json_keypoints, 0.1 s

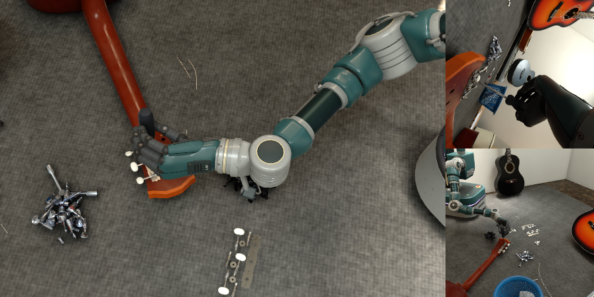R 598 -492 163, 12 -97 -19, 99 11 7, 19, tips 5 28 123, 21 61 125, 4 63 126, -12 63 123, -27 63 109. Camera 823 -87 1004, -34 -33 -88, -80 60 8
{"arm": {"points": [583.5, -375.6, 185.8, 578.6, -494.5, 161.2, 617.0, -490.4, 164.0], "thumb": [4.6, 28.2, 123.2], "index": [21.5, 61.0, 124.9], "middle": [4.1, 63.0, 126.3], "ring": [-12.3, 63.2, 123.2], "little": [-27.0, 63.0, 108.6]}}

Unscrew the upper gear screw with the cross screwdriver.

{"arm": {"points": [628.6, -375.6, 187.3, 590.1, -487.3, 163.3, 613.3, -492.8, 163.5], "thumb": [8.7, 50.4, 116.2], "index": [20.6, 49.8, 121.0], "middle": [4.0, 55.3, 123.4], "ring": [-11.6, 59.5, 122.0], "little": [-27.0, 62.9, 108.6]}}
